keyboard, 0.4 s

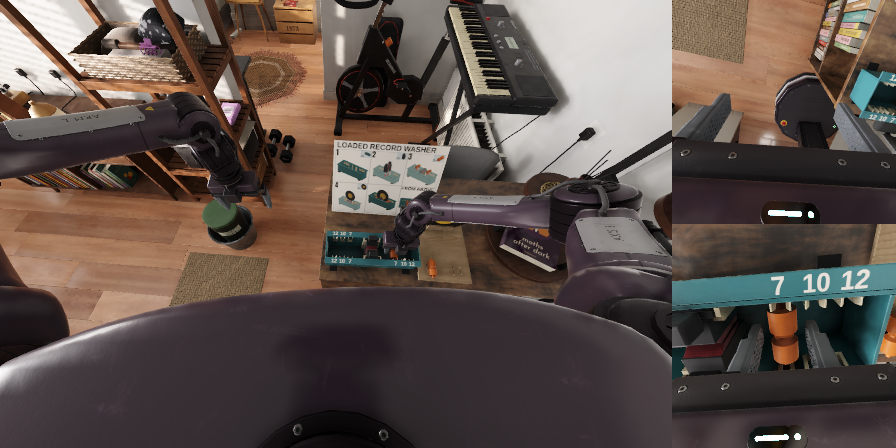R 212 778 285, 0 100 0, 100 0 -4, 44. L -255 556 345, 0 100 0, 100 0 5, 110. Base. Camera 1608, 0 89 45, 100 0 0

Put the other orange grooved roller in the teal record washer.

R> d5 r36 s1
